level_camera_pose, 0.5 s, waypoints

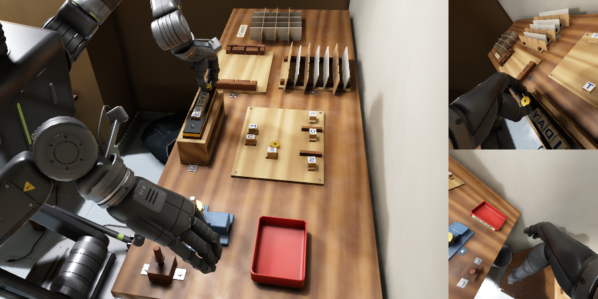R -101 487 347, 0 100 0, 98 0 -19, 96, tips 15 -12 123, 21 106 124, 4 106 125, -13 107 122, -28 104 102. L -79 565 920, -1 100 0, -47 -1 -88, 17, tips 16 -29 124, 24 -60 125, 6 -61 125, -10 -40 62, -21 -39 56. Base. Camera 1480, -4 66 75, 100 6 0
R475622337500600500598500481096t500500500i500500500m500500500r500500500l500500500 L480641480499600500453499412017t500500500i500500500m500500500r500500500l500500500 B500500500

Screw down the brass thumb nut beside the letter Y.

L480641480499600500400499505001t500486496i499508497m500506497r500499495l500499496
